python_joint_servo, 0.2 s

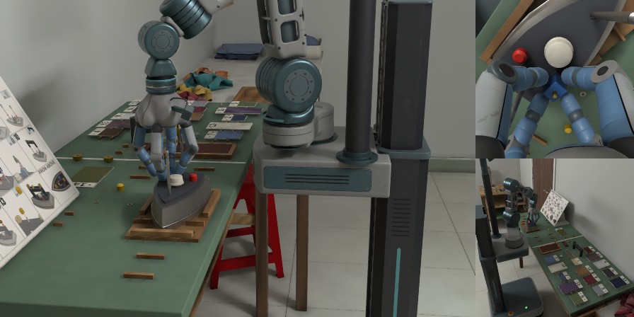R joints -80 51 -1 131 0 50 29, 328 295 86, 0 0 -100, 100 0 0, 28, tips 0 -24 157, 25 0 158, 0 23 157, -25 0 158. Torso joints 581. Base. Camera -12 1470 493, 15 -94 -31, -99 -15 -2
arm.servo_j([-1.393, 0.897, -0.018, 2.294, -0.008, 0.865, 0.499])
arm.gripper.move(0.028)
arm.move_thumb(0.000, -0.024, 0.157)
arm.move_index(0.025, 0.000, 0.158)
arm.move_middle(0.000, 0.023, 0.157)
arm.move_ring(-0.025, 0.000, 0.158)
torso.move(0.581)
base.move(0.000, 0.000, 0.000)

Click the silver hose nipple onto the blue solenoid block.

arm.servo_j([-1.393, 0.897, -0.022, 2.292, -0.008, 0.871, 0.499])
arm.gripper.move(0.029)
arm.move_middle(0.000, 0.024, 0.157)
